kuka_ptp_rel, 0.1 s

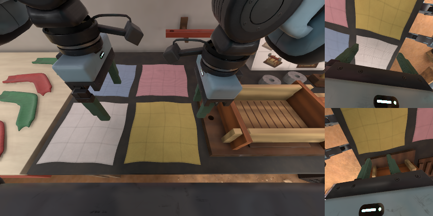R joints 145 32 -88 120 110 -93 -1, 405 -100 164, 1 0 -100, 100 0 1, 44. L joints 146 37 -85 118 113 -97 -6, 415 129 192, -1 0 -100, -100 -1 1, 110. Torso joints 264. Base. Head 0 55. Camera 228 0 404, 57 0 -82, 0 -100 0

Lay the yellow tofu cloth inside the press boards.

R: PTP_REL {A1 -0.45, A2 0.04, A3 -0.26, A4 0.16, A5 -0.57, A6 0.27, A7 0.02}
L: PTP_REL {A1 -0.58, A2 -0.18, A3 -0.29, A4 0.31, A5 -0.69, A6 0.46, A7 0.30}
L: GRIP(104.0)
